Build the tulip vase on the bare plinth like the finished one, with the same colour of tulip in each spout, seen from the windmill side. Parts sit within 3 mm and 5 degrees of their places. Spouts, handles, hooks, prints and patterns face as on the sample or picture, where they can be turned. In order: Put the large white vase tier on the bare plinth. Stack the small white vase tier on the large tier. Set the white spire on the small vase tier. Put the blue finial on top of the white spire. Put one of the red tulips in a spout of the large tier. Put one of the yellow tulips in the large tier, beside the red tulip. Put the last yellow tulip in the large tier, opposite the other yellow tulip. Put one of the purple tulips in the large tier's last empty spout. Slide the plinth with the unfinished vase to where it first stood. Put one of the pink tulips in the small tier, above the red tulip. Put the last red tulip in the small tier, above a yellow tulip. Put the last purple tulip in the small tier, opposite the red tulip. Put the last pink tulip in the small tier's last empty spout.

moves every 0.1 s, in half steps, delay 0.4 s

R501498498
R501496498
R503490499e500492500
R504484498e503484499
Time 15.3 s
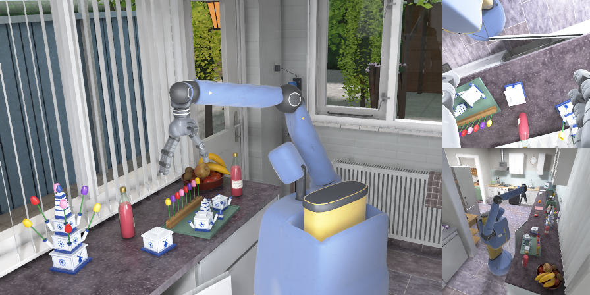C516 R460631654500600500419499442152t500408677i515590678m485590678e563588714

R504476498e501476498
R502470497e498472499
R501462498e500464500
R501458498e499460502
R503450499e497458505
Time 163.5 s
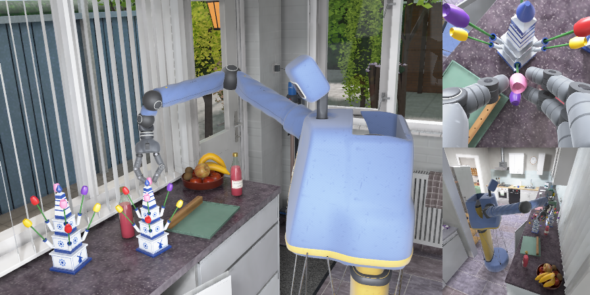C516 R411672728502595468401499490022t500477676i515523678m485521678e508576804

R502412501e509448475
R501426498e511442469
R502448497e509454472
R501466496e503476485
R501484498e497494493
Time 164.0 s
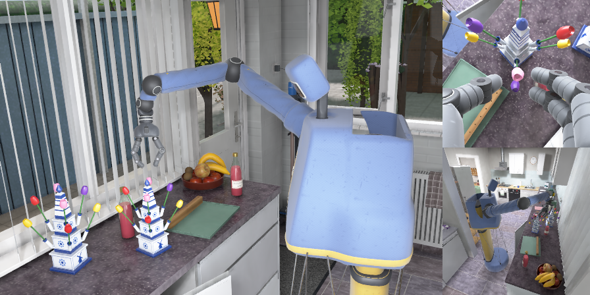C516 R411653732502595468401498490039t500469676i515530678m485530678e512567802

R501494498e495500497
hold
hold
hold
hold
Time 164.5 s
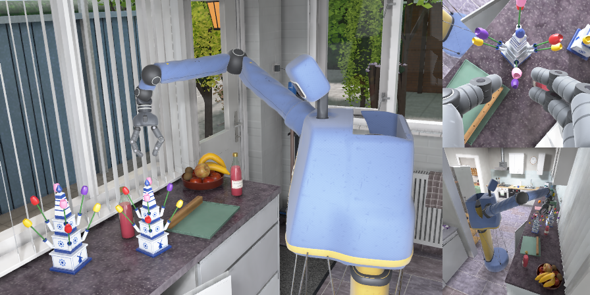C516 R411644732502595468401499490039t500468676i515530678m485530678e515557798

hold
hold
hold
hold
hold
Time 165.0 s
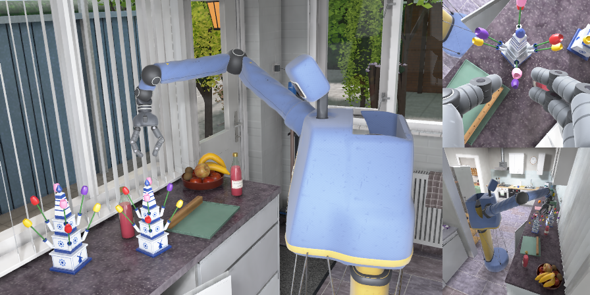C516 R411644732502595468401499490039t500468676i515530678m485530678e515557798

hold
hold
hold
hold
hold
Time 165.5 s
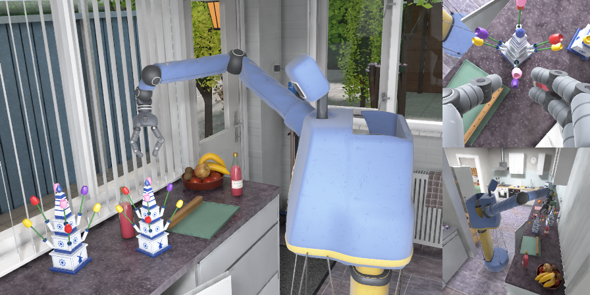C516 R411644732502595468401499490039t500468676i515530678m485530678e515557798

done
